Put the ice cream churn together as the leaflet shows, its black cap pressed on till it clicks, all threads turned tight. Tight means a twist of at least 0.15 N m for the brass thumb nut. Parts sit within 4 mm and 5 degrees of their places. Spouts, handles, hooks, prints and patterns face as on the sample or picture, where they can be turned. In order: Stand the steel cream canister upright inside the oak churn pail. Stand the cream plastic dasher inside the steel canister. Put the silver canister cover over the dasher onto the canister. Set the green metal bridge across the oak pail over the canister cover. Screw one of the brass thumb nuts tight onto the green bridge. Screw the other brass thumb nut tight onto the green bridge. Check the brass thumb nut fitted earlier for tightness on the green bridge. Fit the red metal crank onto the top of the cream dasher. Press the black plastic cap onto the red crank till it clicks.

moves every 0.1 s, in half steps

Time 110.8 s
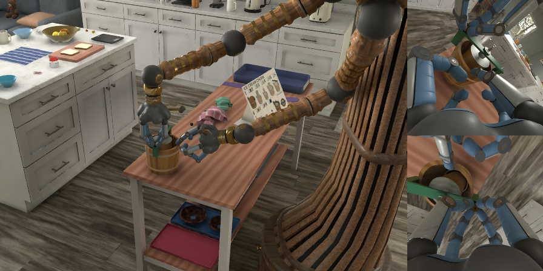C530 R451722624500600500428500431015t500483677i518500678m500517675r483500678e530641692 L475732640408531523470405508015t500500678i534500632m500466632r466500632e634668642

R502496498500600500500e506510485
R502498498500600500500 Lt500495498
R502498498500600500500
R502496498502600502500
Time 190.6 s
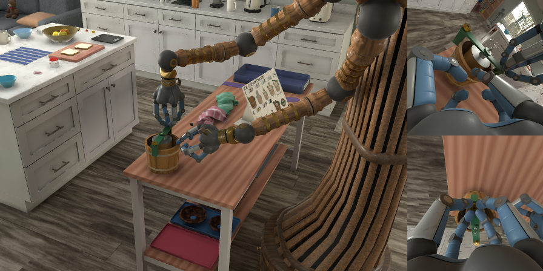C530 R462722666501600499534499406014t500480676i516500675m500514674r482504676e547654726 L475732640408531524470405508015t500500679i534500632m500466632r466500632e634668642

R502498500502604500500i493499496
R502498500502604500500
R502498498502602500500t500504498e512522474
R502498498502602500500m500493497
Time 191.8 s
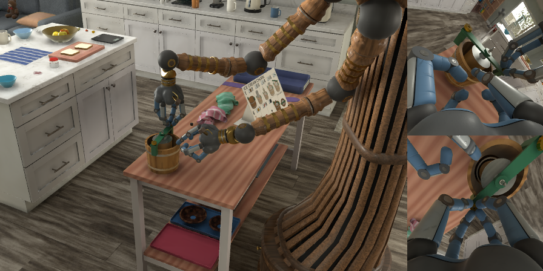C530 R462722666501600500411501545013t500480676i516499675m500514673r483505675e556668707 L475732640408531523470405508015t500500679i534500632m500466632r466500632e634668642

R501498494502602502500
R501498494502604500500
R501498494500604500500e504506474
R501498494500602502500t500504498i495500497m500496498r507497496
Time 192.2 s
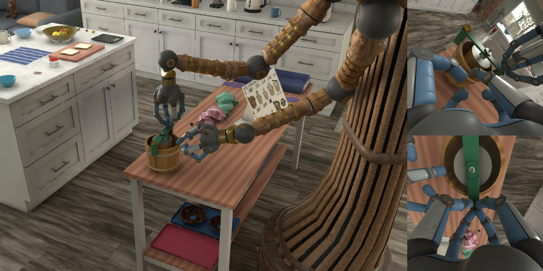C530 R463722667501600500469500595013t500481676i516499675m500514674r483505675e558671701 L475732640408531523470405508015t500500679i534500632m500466632r466500632e634668642

R501498494500602502500t500501500i499500500m499500500r503497499
R501498494500604502500t500498501i502500501m500503501r500497500
R499498494502604500500m500502501e502502476
R499498494502604500500
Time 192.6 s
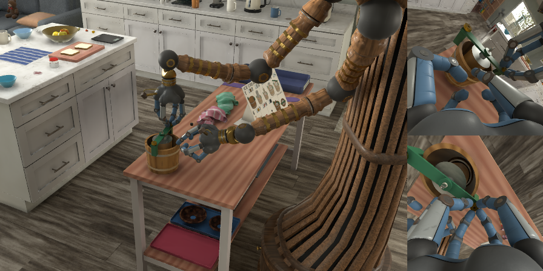C530 R463722666500600500537500593016t500480676i518500676m500516674r482505676e560673695 L475732640408531523470405508015t500500679i534500632m500466632r466500632e634668642

R499498494500602502500t500501500i497500499m500500501r503495499
R501498494500572502500
Rm499499500
Rt500502499i496500498m499498499r504498498
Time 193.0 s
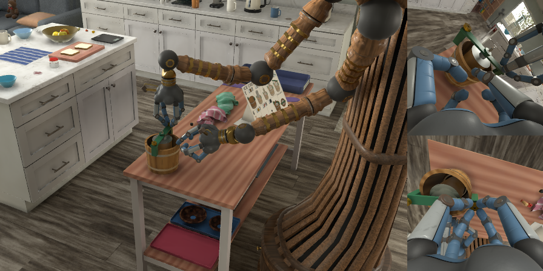C530 R463722666500600500584500554017t500480677i518500676m501517675r482502676e561673692 L475732640408531523470405508015t500500679i534500632m500466632r466500632e634668642

R501498496500500500500t500503499i494500497m499496498r506498497
Rt500504499i493500497m499495498r507498497
Rt500504499i492501496m499495498
R502498498t500503498 L502498498
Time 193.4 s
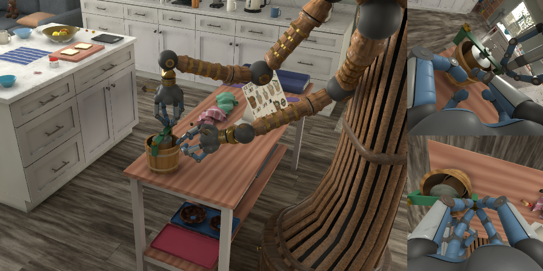C530 R463722666501600500584500554014t500481677i517500676m501515675r483502676e561673691 L475732640408531523470405508015t500500679i534500632m500466632r466500632e634668642

Lt500496498
Ri493500496r507499496
hold
Rt500503499i494500497r506499497
Rt500501499i497500498m500498499r503499498
R502498498500498500500t500501500i499500500m500499500r501500500
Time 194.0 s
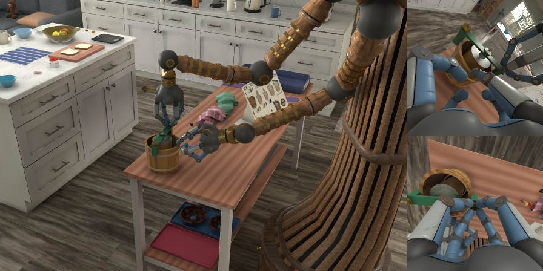C530 R463722666500600500584500554014t500481676i517499676m501515675r483501676e561673692 L475732640408531523470405508014t500499678i534500632m500466632r466500632e634668642

R502498498500484500500t500499500i501500500m500501500r499500500 L502502498
R500498498500460500500t500499500i501500500m500502500r498500500
R500498498500436500500t500498500i501500500m500502500 Lt500497498
R502498500500414500500
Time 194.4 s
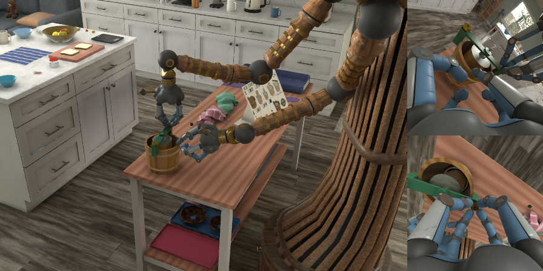C530 R463722666501600500559500581018t500479677i519500677m501517675r481501676e560673693 L475732640408531523470405508015t500500679i534500632m500466632r466500632e634668642

R502498498500400502500 L500502500t500497498
R502498498498396502500i500499499e491492531
R502500498498396500500t500501500
R502500500498396500500
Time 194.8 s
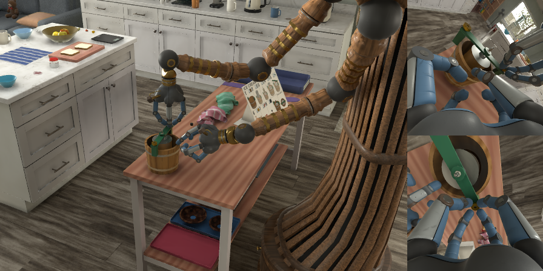C530 R463722666500600499484501599019t500479677i520500676m501518675r481501676e559672699 L475733640408531523470405508015t500500679i534500632m500466632r466500632e634668642

R502498498498396502500
R502498498497398504500 L502500498
R502500498497398504500e491490533 Lt500496498
R502500498498396502500
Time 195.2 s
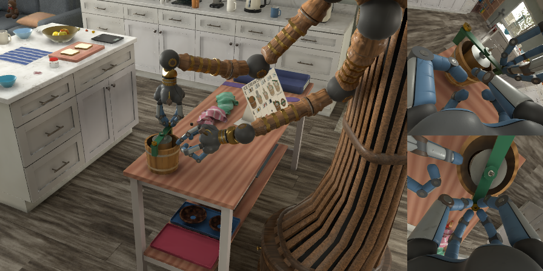C530 R463722666499600498419500558019t500479677i520500676m500518676r481501676e559671705 L475733640408531523470405508015t500501679i534500632m500466632r466500632e634668642

R502500500498396502500m501499499 Lt500495498
R500500498497396504500
R502500498497396506500
R502500498497396506500e491484535 Lt500495497
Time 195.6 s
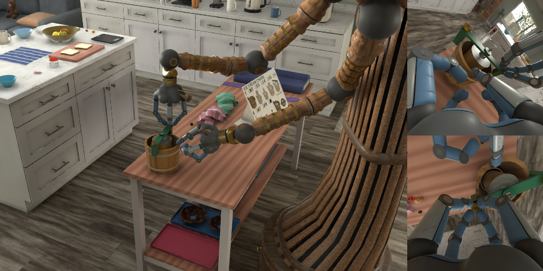C530 R462722666498600495402497483019t500479677i520500676m500518675r481501676e557668711 L475732640408531523470405508015t500500679i534500632m500466632r466500632e634668642

R502500500497398506500 Lt500494496
R502500500499398506500
R500498498499396508500i499499500 Lt500497498
R502500498499396508500m502498500e487478534
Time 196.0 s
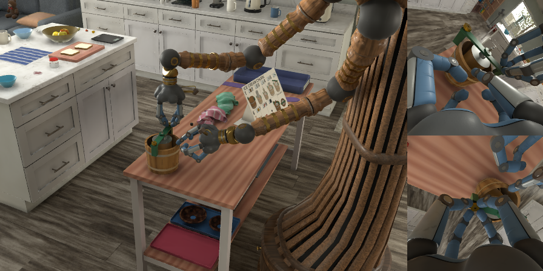C530 R462723666498600492443492418019t500479677i520499676m500518675r481501676e556665719 L475732640408531523470405508015t500500679i534500632m500466632r466500632e634668642

R502500500501398508500
R502498500500398510500i499500500m501498499
R502498500500396510500i500501500
R502498500500396510500
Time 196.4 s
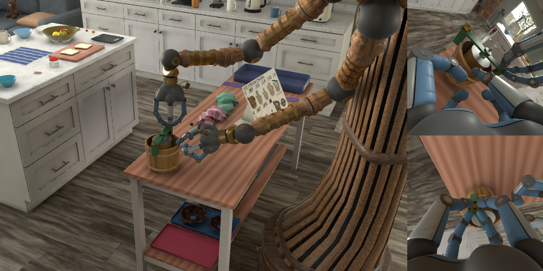C530 R462723666497600491519492402019t500479677i520500677m501518675r481501676e553660726 L475733640408531523470405508015t500500679i534500632m500466632r466500632e634668642

R500498500501398508500e481466531
R500500500502398510500
R500498500502398510500i498500499
R502498500502396510500
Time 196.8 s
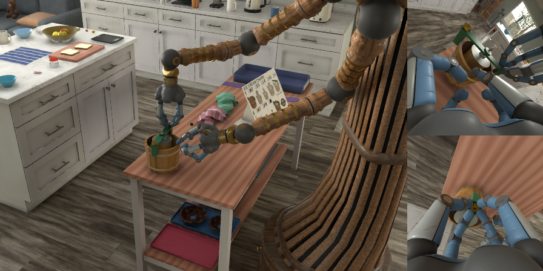C530 R462723666497599490583497444018t500479677i520500676m501518675r481501676e550654732 L475733640408531523470405508015t500500679i534500632m500466632r466500632e634668642

R500498500503416509500i499500500
R500498500501458504500
Rt500500499
hold
hold
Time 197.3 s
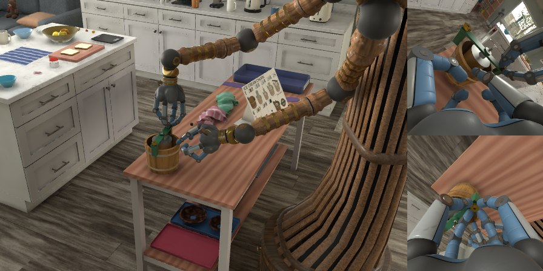C530 R462723666497599490595500470019t500479676i520500677m501518675r480501676e548651735 L475733640408531524470405508015t500501679i534500632m500466632r466500632e634668642

Rt500498500i503500500m501502500r497501500
R502498498
Rm501502500
Rt500499500m500502500r499500500
Rt500497501i504500501m499505502r496499501
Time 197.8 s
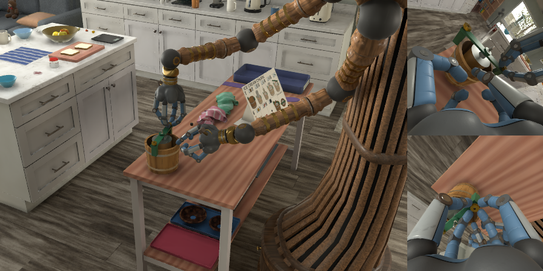C530 R462723666497599490595500470023t500477676i522500677m502520675r478502676e548651735 L475733640408531524470405508015t500501679i534500632m500466632r466500632e634668642

Rt500496502i505500502m499507503r495498502 Lt500495497
Rt500496502i505500502m499507503r495498502
Rm499505502
Rt500498501i502500501r498500501
